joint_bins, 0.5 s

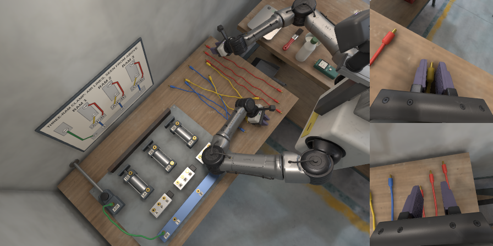R joints 82 36 -101 96 38 -64 -96, 653 -184 97, 68 -8 -73, -12 -99 0, 35. L joints 60 25 -97 114 109 -75 94, 221 16 22, -77 -17 -61, -21 98 0, 19. Torso joints 283. Base. Camera 373 565 1170, 17 -26 -95, -84 -54 0

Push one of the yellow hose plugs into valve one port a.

128 128 128 128 128 128 128 96 128 128 128 128 128 128 128 1 128 128 128 128
